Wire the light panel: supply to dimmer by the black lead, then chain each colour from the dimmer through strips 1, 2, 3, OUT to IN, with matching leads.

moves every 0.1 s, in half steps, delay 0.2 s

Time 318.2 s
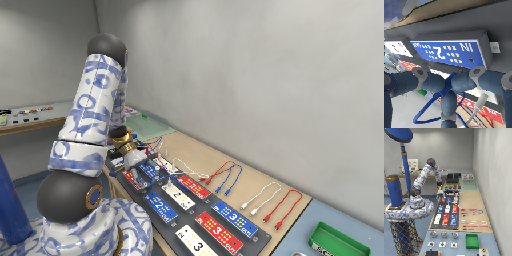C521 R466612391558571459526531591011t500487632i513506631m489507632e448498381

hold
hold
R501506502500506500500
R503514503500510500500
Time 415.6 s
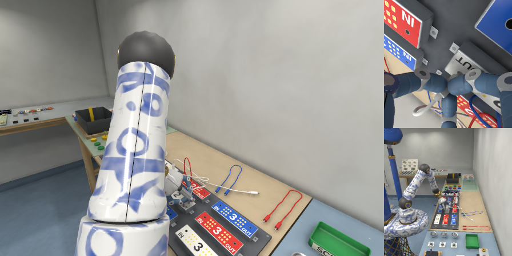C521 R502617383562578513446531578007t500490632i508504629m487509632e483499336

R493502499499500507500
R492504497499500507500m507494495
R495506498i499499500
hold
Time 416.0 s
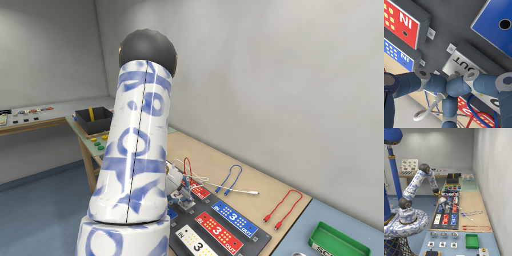C521 R501617383558580512445529578006t500490632i506504628m488510632e484499335

R500508500
R503508501
hold
hold
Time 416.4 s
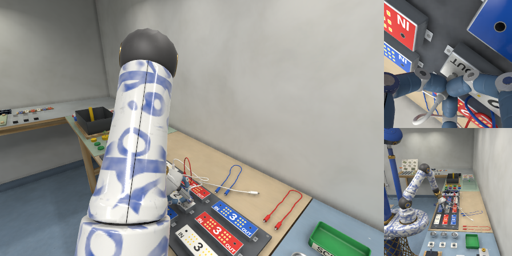C521 R501618383558581512444528578006t500490632i506503628m488510632e484499335

R500504500
hold
Ri500500501m507493495
hold
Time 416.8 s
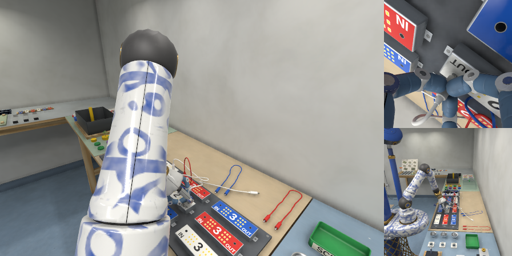C521 R501618383558581512444528578006t500490632i506503628m488510632e484499335

Rt500506496m505495496
R500502500t500502499m502498499
R500500500497500503500t500499500i500500499m499500500
R503490501493502523500t500498500i501501500m499501500
R505480502488502547500t500498500i502501500m498501500
R508474503488502560500t500497500i503502500m498501500
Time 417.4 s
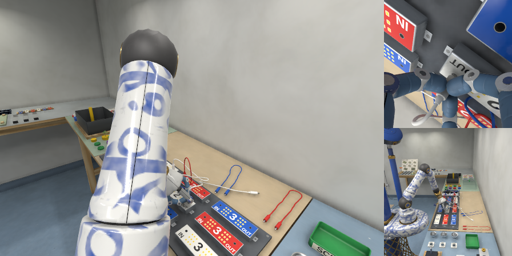C521 R500617382556582511444528578008t500489633i506504628m487510632e486498334

R509476505489500564500t500493500i506503501m495502500
R508484507490500561500i507504502m496501500
R508490507493500552500t500504500i501501504m501497500
R504496505497500532500t500506500
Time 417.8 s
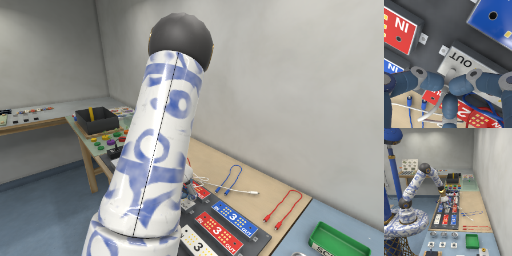C521 R501614383519598502437511577017t500483633i511506629m484512632e505495325

R501498502t500506500i498499502
Rt500505500i496498501m504497501
Rt500505500i496498501
Rt500505500i496497500m504498500
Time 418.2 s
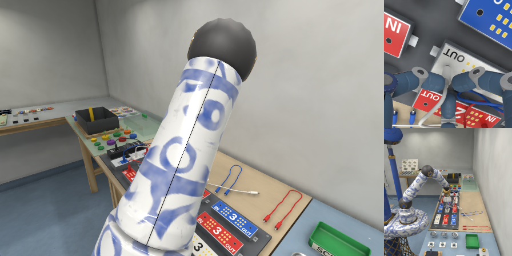C521 R501613383500600500436500577012t500488633i511507632m485509632e512497323

Rt500505500i495497500m505497500
Rt500505500i495497500m505497500
Rt500500499i499499500m505497500
Rt500505497i494496495m506496496
